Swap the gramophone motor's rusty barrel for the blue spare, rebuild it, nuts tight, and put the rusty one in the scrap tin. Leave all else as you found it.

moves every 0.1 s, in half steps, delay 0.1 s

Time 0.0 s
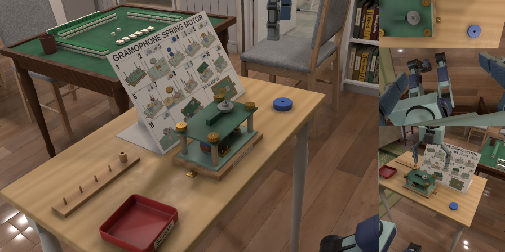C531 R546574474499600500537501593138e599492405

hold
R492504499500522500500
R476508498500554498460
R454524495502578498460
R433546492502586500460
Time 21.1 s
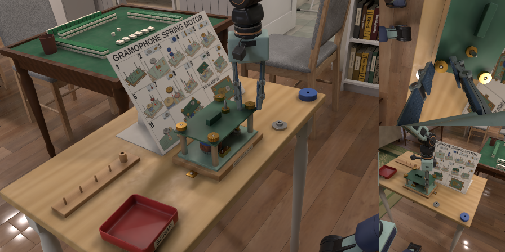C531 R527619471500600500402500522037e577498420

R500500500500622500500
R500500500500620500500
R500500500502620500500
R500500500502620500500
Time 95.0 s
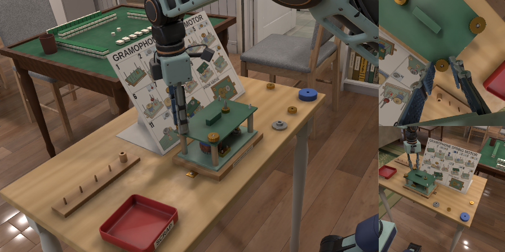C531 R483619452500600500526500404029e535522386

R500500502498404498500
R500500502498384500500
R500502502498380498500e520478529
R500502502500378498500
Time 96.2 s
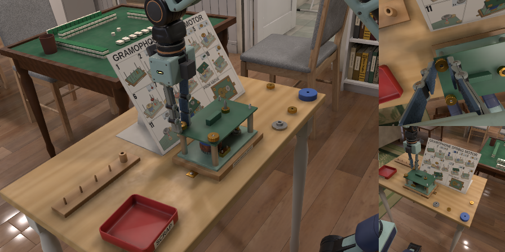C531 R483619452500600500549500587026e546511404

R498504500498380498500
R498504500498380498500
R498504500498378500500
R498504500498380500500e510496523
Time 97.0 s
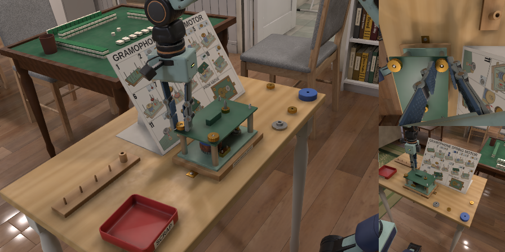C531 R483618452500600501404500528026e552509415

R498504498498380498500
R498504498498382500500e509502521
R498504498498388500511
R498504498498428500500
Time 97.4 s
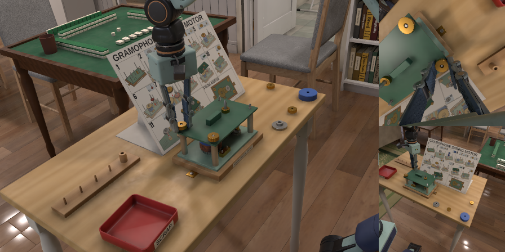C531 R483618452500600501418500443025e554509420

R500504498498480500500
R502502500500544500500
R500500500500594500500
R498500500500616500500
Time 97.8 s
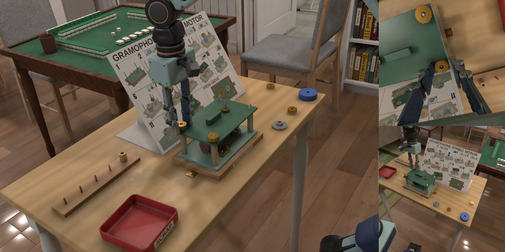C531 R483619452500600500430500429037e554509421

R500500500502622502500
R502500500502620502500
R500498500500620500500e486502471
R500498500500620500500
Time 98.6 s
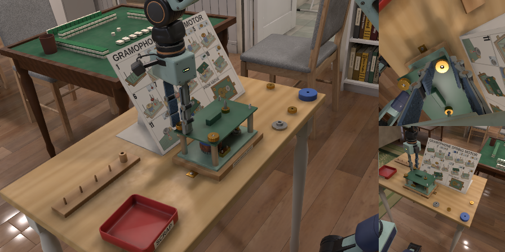C531 R483619452500600500445500584037e549509411

R500500500502620500500e482508469
R498500500502618500500
R498500500502620502500
R502500502500620502500
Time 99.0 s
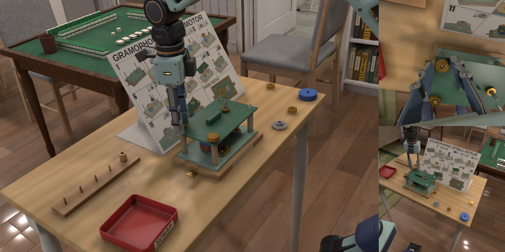C531 R483619452500600500532500595037e546511405

R502500500500620502500e482514469
R500500500500620502500
R498500500502620502500
R500500502502618500500
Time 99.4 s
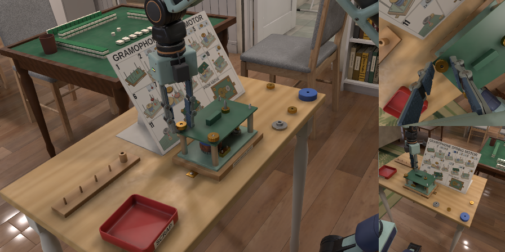C531 R483619452500600500594500534037e543513398

R500500500500620500500
R500500500500618502500e480524467
R500498500502620502500
R500500498502620502500
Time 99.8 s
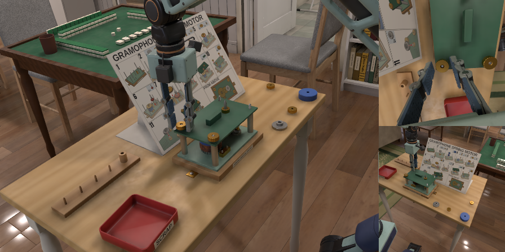C531 R483619452500600500585500448037e539518392

R500500500502620502500
R500500500500620502500
R498500500500610502481
R500500500500570500500e485522481
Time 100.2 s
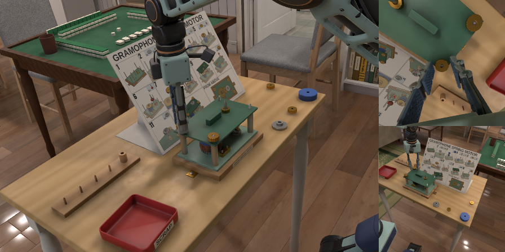C531 R483619452500600500512500401037e535523385

R500500500500526500500
hold
hold
R500500500500450498500
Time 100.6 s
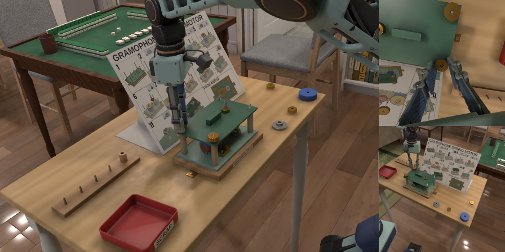C531 R483619452500600500479500402026e533526383

R500500500500400498500
R500500502500380498500
R500500502498382500500e520474527
R500502502498380498500
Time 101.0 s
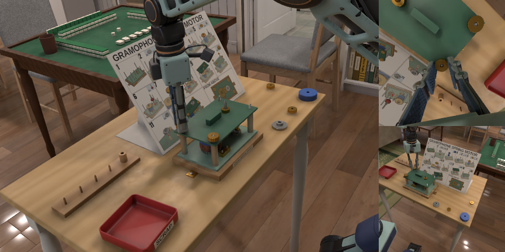C531 R483619452500600501537500407026e536521387

R500502502498380498500
R500502502498380498500
R500502502498380498500
R500502502498380498500
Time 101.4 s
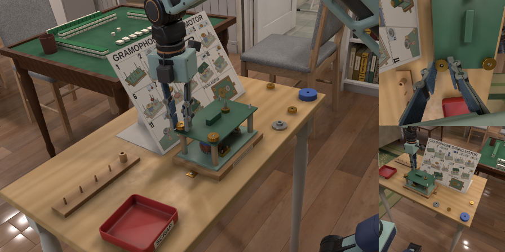C531 R483618451500600500596500471026e540516394

R498502502498380498500e514488529
R498502502500380498500
R498504502500378498500
R498504502500380498500
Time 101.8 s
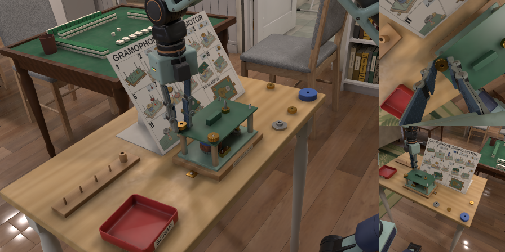C531 R483618452500600500582500557026e544513400

R498504502500382498500
R498504500500382498500e510494523
R498504500500380498500
R498504500498380498500
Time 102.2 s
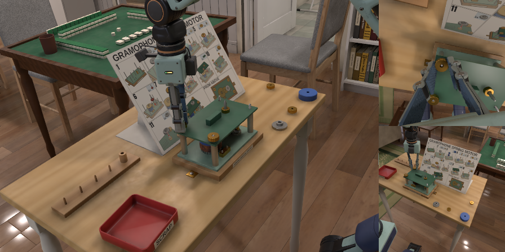C531 R483618452500600500506500600026e548510406

R498504500498380498500
R498504500498380500500
R498504498498380500500
R498504498498380498500e507500522
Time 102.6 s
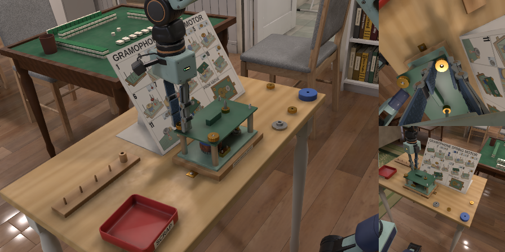C531 R483618452500600501426500567026e551509412

R498506498498380498500
R498506498498380498500
R498506498498382498500
R498506498498382498500
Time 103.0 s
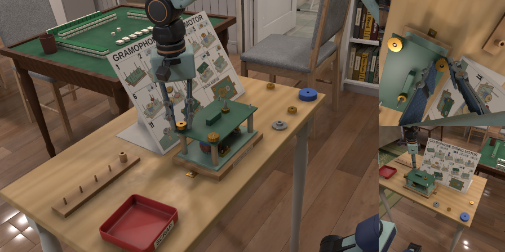C531 R483618452500600501402500483026e553508418

R498506498498388498511
R500506498498428498500
R500504498500482500500
R502500500500546500500e493498484
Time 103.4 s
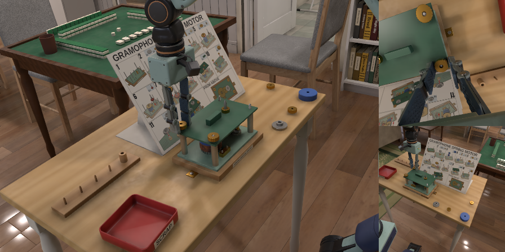C531 R483619452500600500440500420036e555509423

R500500500500594500500
R498500500500614502500
R500500500502620502500
R502498500502622500500
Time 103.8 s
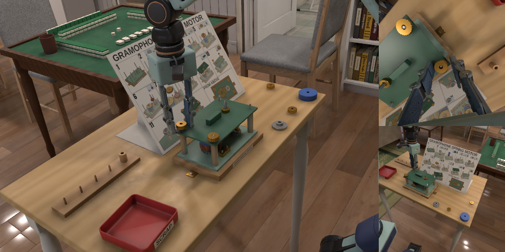C531 R483619452500600500406500465037e553509419

R500500500500620500500
R500500500500620502500
R500500500502620502500e486504469
R500500500502618500500
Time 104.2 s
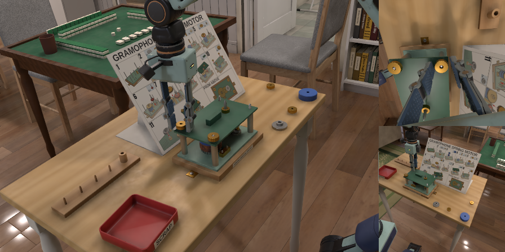C531 R483619452500600500415500552037e551509414

R500500500500620500500
R500500502500620502500
R500500500502618502500
R500500498502618500500e484510469
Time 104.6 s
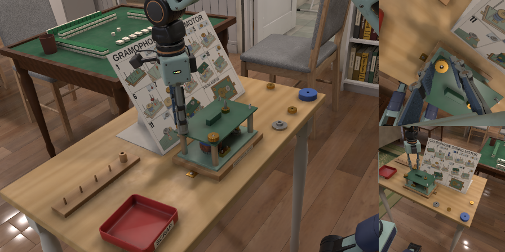C531 R483619452500600500488500599037e548510408

R500500500500620500500
R500500500500620502500
R500498502502620502500e482512467
R500500500502618502500
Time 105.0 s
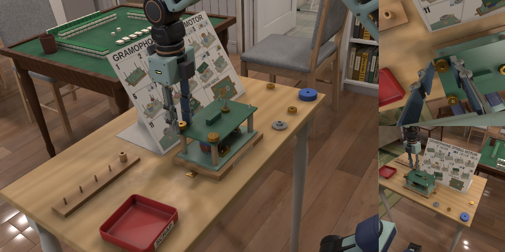C531 R483619452500600500570500571037e545512402

R500500500500618502500
R502500500500620502500
R500500500500620502500
R500500500502620500500e478524465
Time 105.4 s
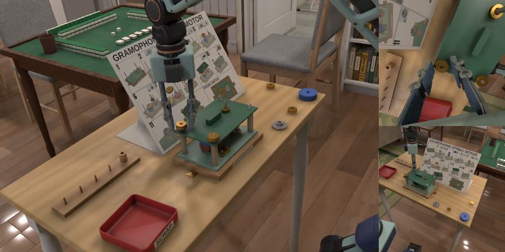C531 R483618452500600500599500490037e541515395

R500500500502620500500
R498500500502620502500
R500500500500612502481
R500500500500568502500e487518481
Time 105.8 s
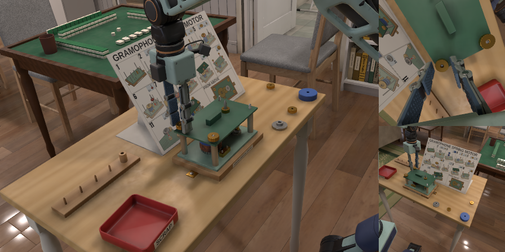C531 R483619452500600500553500415037e537520389

R500500500500518500500
R502500500500456498500
R500500502500406498500
R500500502500384498500
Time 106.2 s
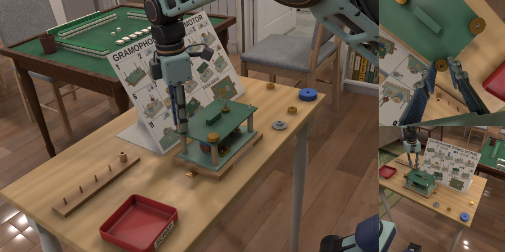C531 R483619452500600500539500408026e536521387

R500500502498380498492e520478531
R500502502498378498500
R500502502498380498500
R500502502498380498500
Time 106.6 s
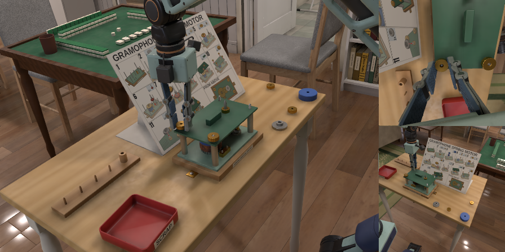C531 R483618451500600501596500471026e540516393

R500502502498380498500e514486529
R498502502498380498500
R498502502500378498500
R498502502500380498500
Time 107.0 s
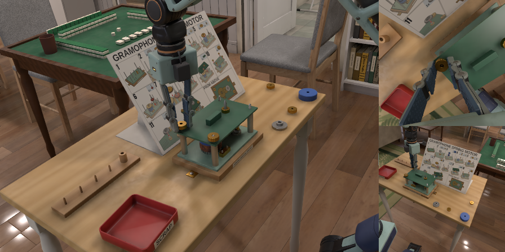C531 R483618452500600500582500557026e544512400

R498502502500382498500
R498504502500380498500
R498504500500380498500e510494523
R496504500498380498500
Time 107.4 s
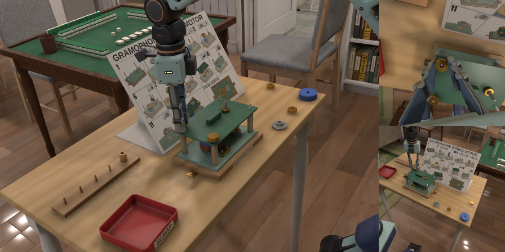C531 R483618452500600500506500600026e548510407

R496504500498380498500
R498504500498380500500
R498504498498380500500
R498504498498380500500e509498521
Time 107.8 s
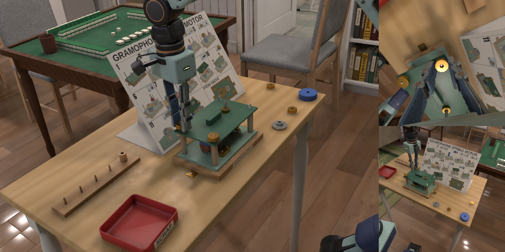C531 R483618452500600500426500567026e550509413

R498502498498380498500
R498502498498382498500
R498500498498380500500
R500500498498380500500
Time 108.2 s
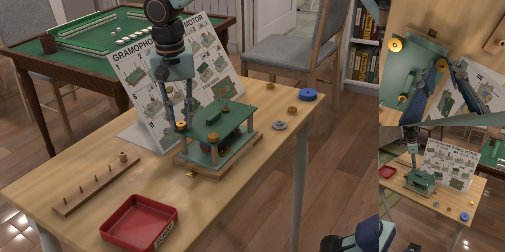C531 R483618452501600501401501484026e553509418

R500500498498388500500
R500500498498430500500
hold
R500500498500496500500
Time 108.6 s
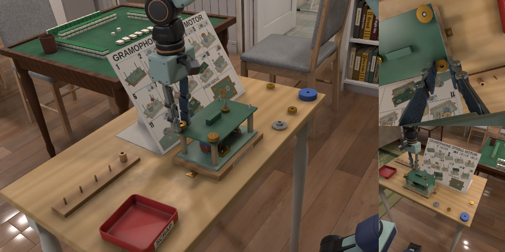C531 R483618452500600500439500421026e555508423

hold
R500498498500508500500
R500492498500548500500
R500484498500590500500e492498474
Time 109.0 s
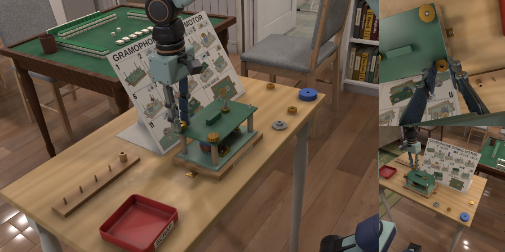C531 R483618452500600500439500421026e555508422

R500480498500608500500e492496468
R498480496500612500500
R497484492502612500500
R497492486502612500500
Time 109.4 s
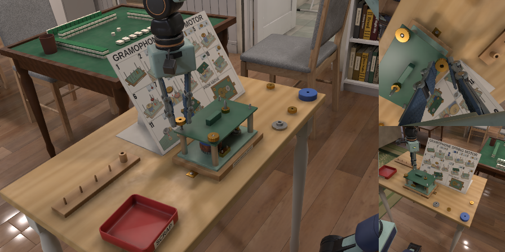C531 R483614451500600500402500483026e554507417

R494498474502612502500
R492506464502610502500
R489514457500612500500
R489520453500612500500
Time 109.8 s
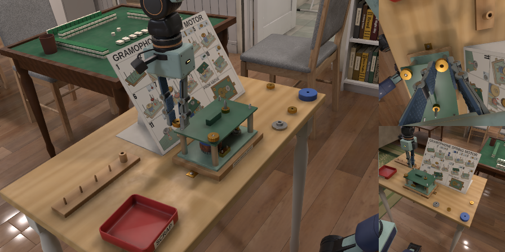C531 R481613446500600500421499561026e553507410

R489524451500610500500e481510453
R489524451502610502500
R487526453502610502500
R489528455500610502500
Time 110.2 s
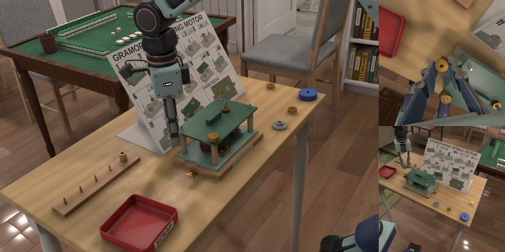C531 R479619435500600500493500600026e549509401

R489532457500610502500
R489534457500612502500
R491536458500610502500
R491538460500612502500e476528445
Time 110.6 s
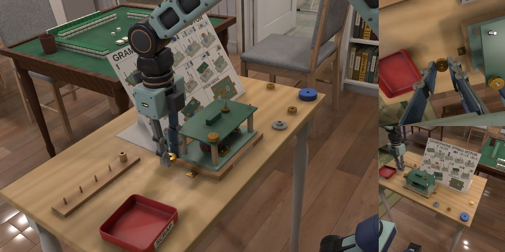C531 R476625426500600500569500573026e545512391

R492540464500612502500
R492544468500610502500
R494544476502612502500
R497542484502606502500
